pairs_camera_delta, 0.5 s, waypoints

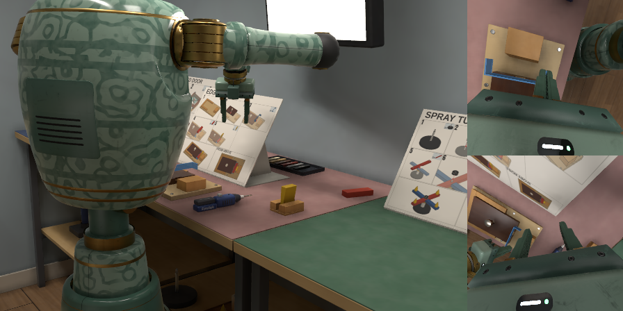R 5 -112 1653, 0 89 45, 99 6 -13, 56. L -197 38 1630, 23 97 -7, -78 14 -61, 1. Base. Camera 486, 1 -97 -23

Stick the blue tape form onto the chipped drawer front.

R: position x=+0 y=+0 z=+0 | L: position x=+2 y=+3 z=+0 rotation rx=+0.1 ry=+0.6 rz=+0.1 grip=-1 | base forward=+0 left=+0 turn_left=+0.0
